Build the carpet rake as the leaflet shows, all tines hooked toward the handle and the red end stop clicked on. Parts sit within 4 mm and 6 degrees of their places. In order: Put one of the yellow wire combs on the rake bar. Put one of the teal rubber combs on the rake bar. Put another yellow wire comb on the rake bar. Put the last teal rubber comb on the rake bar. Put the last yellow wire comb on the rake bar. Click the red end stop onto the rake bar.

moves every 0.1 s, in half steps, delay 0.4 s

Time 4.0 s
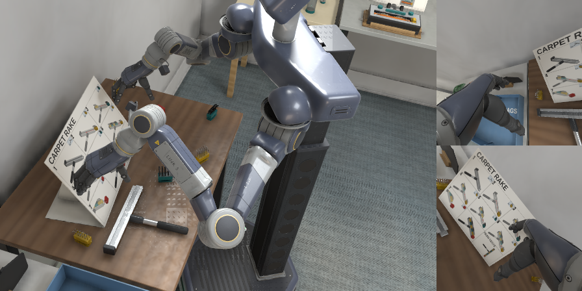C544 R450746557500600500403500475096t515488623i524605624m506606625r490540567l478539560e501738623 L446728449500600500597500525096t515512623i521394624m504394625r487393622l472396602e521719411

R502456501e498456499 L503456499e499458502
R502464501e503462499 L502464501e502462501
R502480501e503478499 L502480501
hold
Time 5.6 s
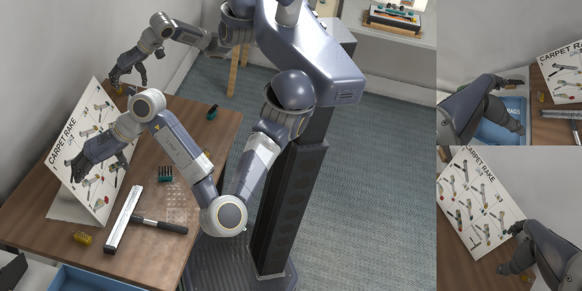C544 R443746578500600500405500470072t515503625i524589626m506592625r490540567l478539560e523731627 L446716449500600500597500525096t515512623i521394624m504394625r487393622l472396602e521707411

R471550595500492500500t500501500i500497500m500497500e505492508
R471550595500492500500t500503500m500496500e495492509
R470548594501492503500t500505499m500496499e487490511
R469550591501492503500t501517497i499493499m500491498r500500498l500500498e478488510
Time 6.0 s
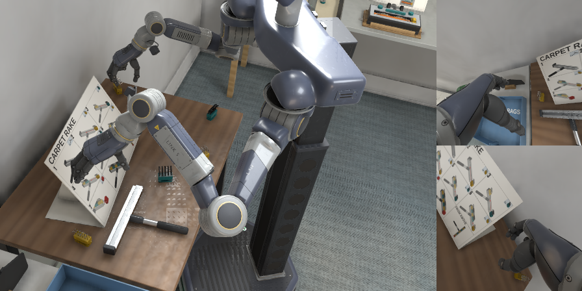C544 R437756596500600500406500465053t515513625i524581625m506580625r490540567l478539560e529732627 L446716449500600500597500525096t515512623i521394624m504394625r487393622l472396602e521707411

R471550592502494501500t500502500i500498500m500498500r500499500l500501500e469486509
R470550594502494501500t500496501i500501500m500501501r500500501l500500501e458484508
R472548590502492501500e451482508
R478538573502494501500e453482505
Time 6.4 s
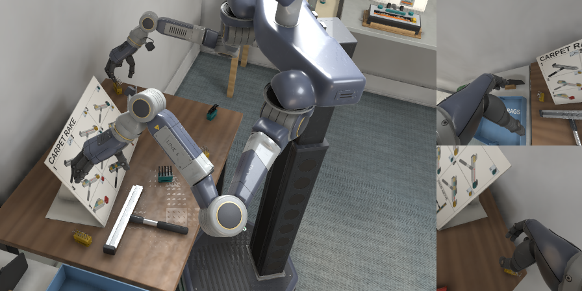C544 R430767617500600499409500459044t515518624i524577625m506576625r490541566l479539559e529730629 L446716449500600500597500525096t515512623i521394624m504394625r487393622l472396602e521707411

R484528554502496501500e461486502
R493516531
R500504512
R503498502
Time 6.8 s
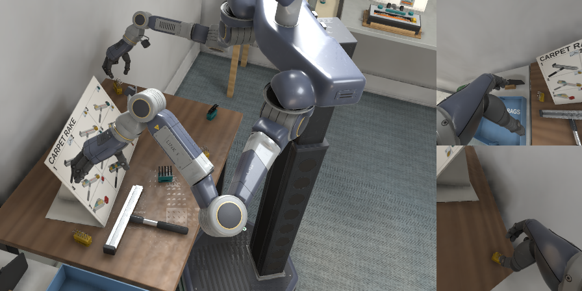C544 R422779638500600500411500454044t515518625i523576625m506576625r490540566l479539560e518725631 L446716449500600500597500525096t515512623i521394624m504394625r487393622l472396602e521707411

R503498499
R503500499
hold
hold
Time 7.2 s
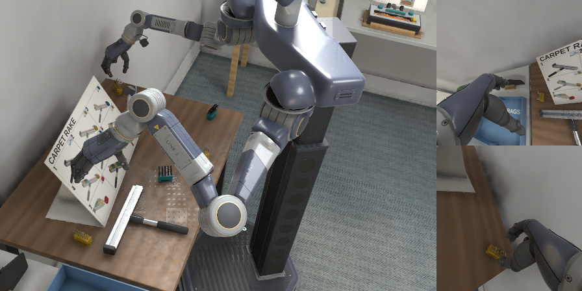C544 R421781642500600500412500453044t515517625i523577625m506576625r490540566l479539560e515724632 L446716449500600500597500525096t515512623i521394624m504394625r487393622l472396602e521707411

hold
hold
hold
R504496498
hold
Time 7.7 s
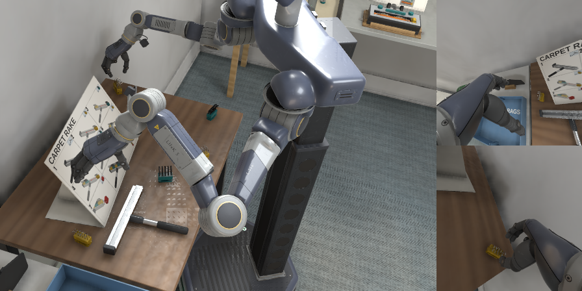C544 R421781642500600500412500453044t515517625i523577625m506576625r490540566l479539560e515724632 L446716449500600500597500525096t515512623i521394624m504394625r487393622l472396602e521707411

R504496498
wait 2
R503526502500498500500
R501552505500496500500
R501562503
R498558499t500505500i500496500m500496500
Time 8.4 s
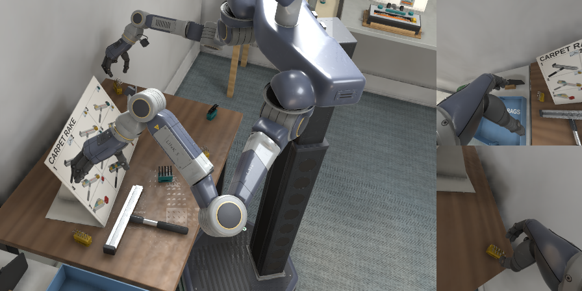C544 R421781642500600500412500453044t515517625i523577625m506576625r490540566l479539560e515724632 L446716449500600500597500525096t515512623i521394624m504394625r487393622l472396602e521707411

R499552497t500513500i500488500m500488500
R498538499m500488500
R499520497t500512500i500488500m500487500
Rt500503499i500498500m500498499l500500499
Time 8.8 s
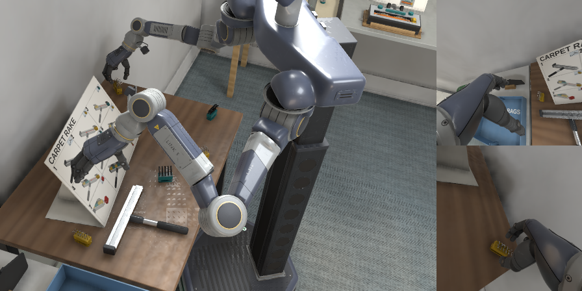C544 R421792643500600500412500452044t515517625i523577625m506576625r490540566l479539560e512726629 L446716449500600500597500525096t515512623i521394624m504394625r487393622l472396602e521707411

R503498499t500507498i500497499m500497498r500500498l500500498
Rt501513496i499496498m500496497r500500497l501500497
Rt501514496i499494498m500494498
Ri499493498m500493498r500500497l501501497
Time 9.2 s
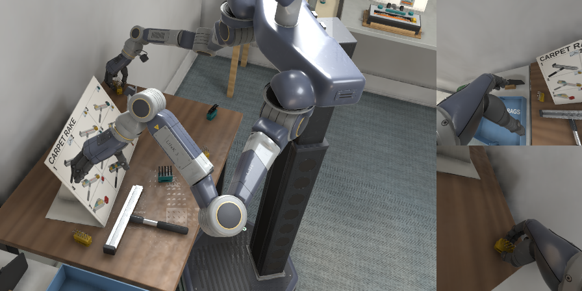C544 R420799642500600500412500452019t515529625i524564626m506563626r490540566l479539560e509728626 L446716449500600500597500525096t515512623i521394624m504394625r487393622l472396602e521707411

Rr500500497
Rl500500498
R503492499r500500497l500500498
R503464499e509488512
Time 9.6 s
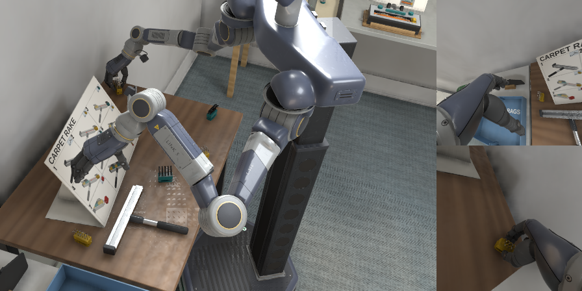C544 R420799643500600500412500452018t515531624i523564625m506564625r490540564l479539557e509728626 L446716449500600500597500525096t515512623i521394624m504394625r487393622l472396602e521707411

R503432499t501513496r500501497l500501498e519482523
R503408495e524478526
R507396488r500501498l500501498e526478527
R510396471498504499500e532482521
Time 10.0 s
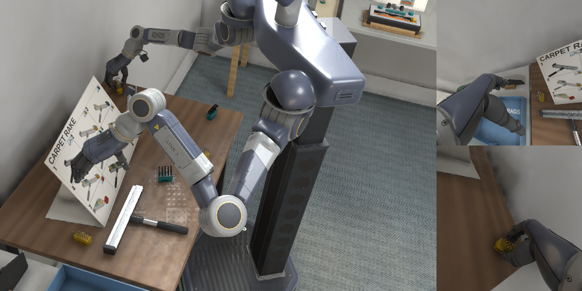C544 R420798642500600500412500452017t515531624i523564625m506563625r490540560l479540554e509728626 L446716449500600500597500525096t515512623i521394624m504394625r487393622l472396602e521707411

R515406451498506499500r500501498e536492514
R521422429500508500500e538500506
R527436416500510500500e537506501
R529446408498512499500e532510498
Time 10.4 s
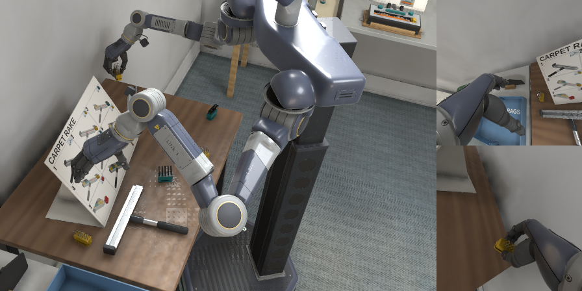C544 R421778641500600500412500452017t515531624i523564625m506563625r490541558l478541552e515724632 L446716449500600500597500525096t515512623i521394624m504394625r487393622l472396602e521707411

R530452404498512499500e524512495
R531458402500510500500e516512493
R532464400500510500500e509514489
R534472397497512501500e503516488
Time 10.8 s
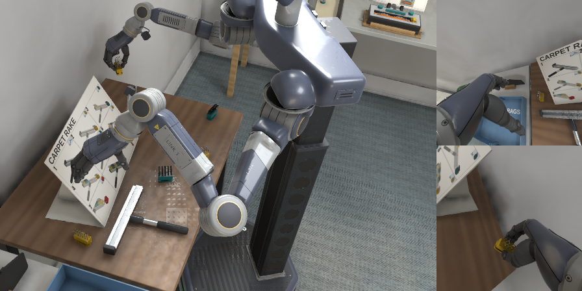C544 R426762626500600500409500458017t515531624i523564625m506563625r490542556l478541552e523723634 L446716449500600500597500525096t515512623i521394624m504394625r487393622l472396602e521707411

R534478397497512501500e495516485
R534486397498510499500e485518482
R535492395500510500500e478520478
R535498395500510500500
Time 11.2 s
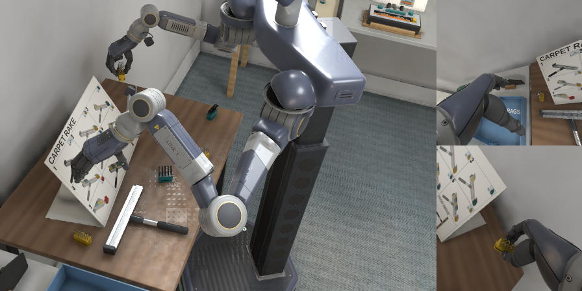C544 R432754604500600501406500466017t515531624i523564625m506563625r490542556l478541552e528726632 L446716449500600500597500525096t515512623i521394624m504394625r487393622l472396602e521707411

R535502395498510499500
R535506398498510499500
R535508398500510500500e451524461
R535510398500512500500e445524456
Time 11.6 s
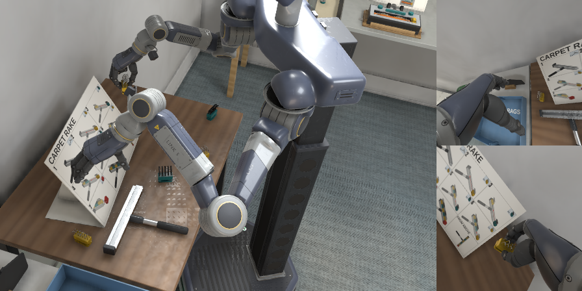C544 R439752582499600500403499474017t515531624i523564625m506563625r490542556l478541552e526731628 L446716449500600500597500525096t515512623i521394624m504394625r487393622l472396602e521707411

R535516398500514500500e445526444
R535526402500516500500e453528435
R536536405500518500500e463530429
R534548411500520500500e477530426
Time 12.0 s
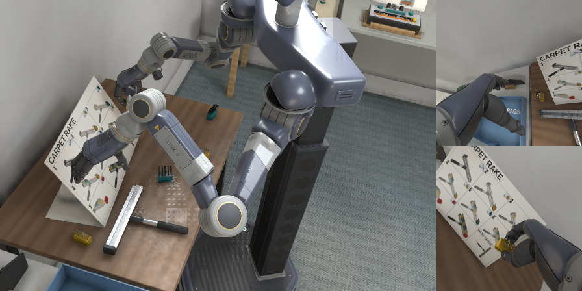C544 R446753559500600500402500482017t515531624i523564625m506563625r490542556l478541552e518737620 L446716449500600500597500525096t515512623i521394624m504394625r487393622l472396602e521707411

R533558417500524500500e489528426
R531568425500526500500e501526428
R530574434500528500500e508524435
R524564452499524502500e508516451
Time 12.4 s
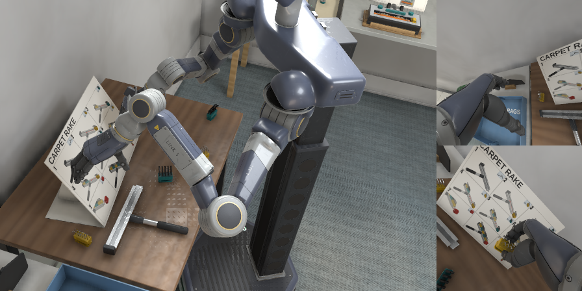C544 R454760538500600500400500494017t515531624i523564625m506563625r490542556l478541552e508743607 L446716449500600500597500525096t515512623i521394624m504394625r487393622l472396602e521707411

R517548468499516502500
R506526485498508499500
R503510495498504499500
R503502499
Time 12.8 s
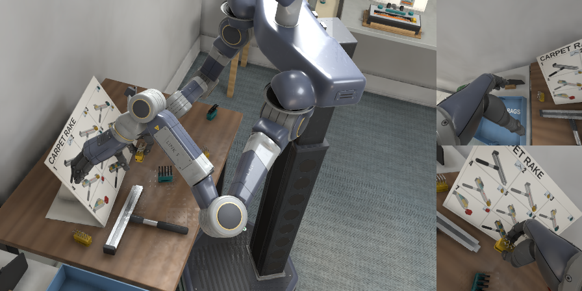C544 R460775522500600501401500514017t515531624i523564625m506563625r490542556l478541552e507749591 L446716448500600500597500525096t515512623i521394624m504394625r487393622l472396602e521707411

hold
hold
hold
hold
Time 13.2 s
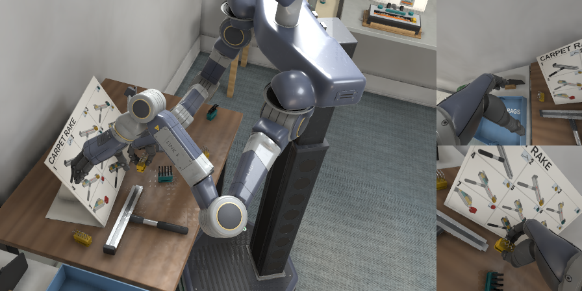C544 R461780518500600500402500520017t515531624i523564625m506563625r490542556l478541552e508750587 L446716448500600500597500525096t515512623i521394624m504394625r487393622l472396602e521707411

R501500503
R500500504
hold
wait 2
R499526502500498500500
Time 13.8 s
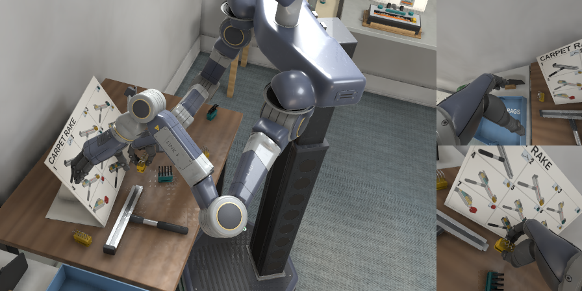C544 R461780519500600500402500520017t515531624i523564625m506563625r490542556l478541552e509750587 L446716448500600500597500525096t515512623i521394624m504394625r487393622l472396602e521707411

R496554502500496500500
R498566503500496500500e516504512
R499562502e508502510
R499546497
R499528490
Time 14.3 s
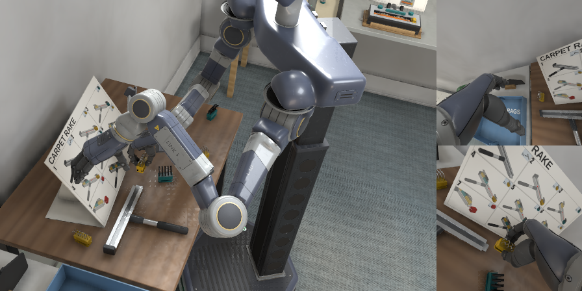C544 R461782519500600500402500519017t515531624i523564625m506563625r490542556l478541552e510750587 L446716448500600500597500525096t515512623i521394624m504394625r487393622l472396602e521707411

R499512483
R497502477
R494498471
R493500468
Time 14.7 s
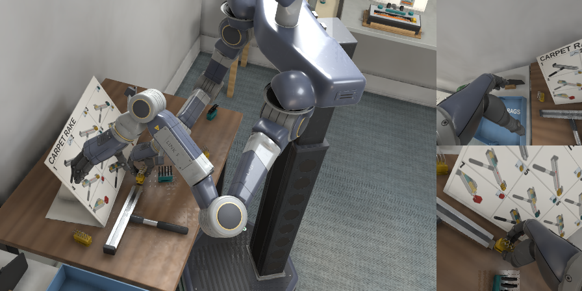C544 R460796518500600500402500518017t515531624i523564625m506563625r490542556l478541552e512751588 L446716448500600500597500525096t515512623i521394624m504394625r487393622l472396602e521707411

R492500463
R492500458
R492500458
R494498464t502512496m499493497r499501499l500501499
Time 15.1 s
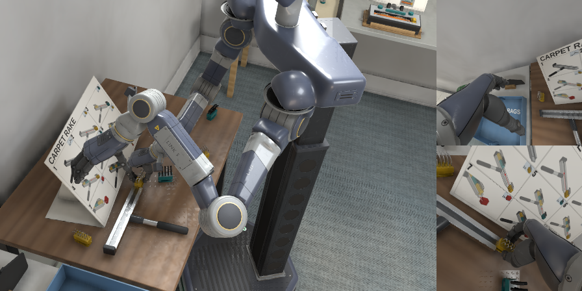C544 R459797513500600500402500518017t515531624i523564625m506563625r490542556l478541552e509751584 L446716448500600500597500525096t515512623i521394624m504394625r487393622l472396602e521707411

R497498477
hold
hold
hold
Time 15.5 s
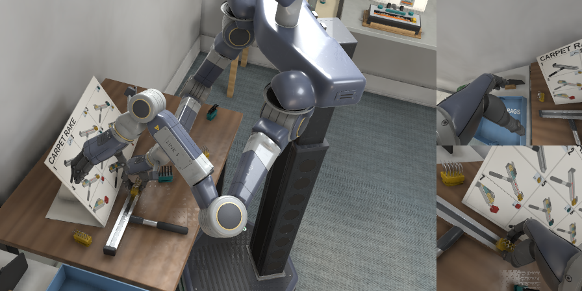C544 R457797505500600500402500518017t515531624i523564625m506563625r490542556l478541552e501748577 L446716448500600500597500525096t515512623i521394624m504394625r487393622l472396602e521707411

hold
Rt501510498i500495499m500495499
Rt500503499i500498499m500498499
Rt500499500i500501500m500501500
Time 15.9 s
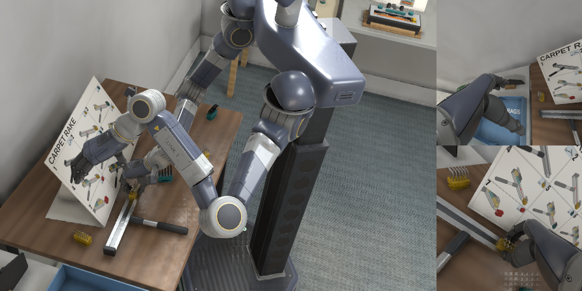C544 R457797501500600500402500518017t516531624i523564625m506563625r490543556l478542551e498747574 L446716448500600500597500525096t515512623i521394624m504394625r487393622l472396602e521707411

Rt500498500i500502500m500502500
Rt500497500i500504500m500504500
Rt500496500i500505500m500504500
Rt500494500i500506500m500507500r500499504l501498504
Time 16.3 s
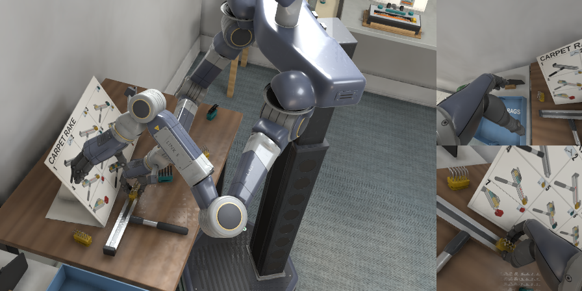C544 R457797501500600500402500518018t516530624i524564625m506563625r490543556l478542551e498747575 L446716448500600500597500525096t515512623i521394624m504394625r487393622l472396602e521707411

Rt500495500l500499503
Rr500498507l501498506
Rr500499504
R501494503t500496500i500504500m501504500r500500502l500500503
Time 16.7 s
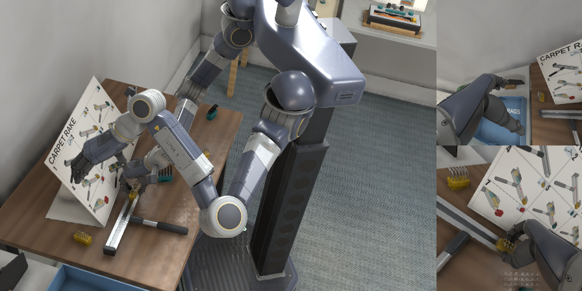C544 R457797502500600500402500518025t515527624i524567625m506567625r490543556l478542551e498747575 L446716448500600500597500525096t515512623i521394624m504394625r487393622l472396602e521707411

R501468503r500500502l500500502
R503436502t500496500i500504500m500504500
R503412502500496500500m500502500r500500502l501499502e473486498
R505404503500490500500t500498500r500500502l501500501e469482500
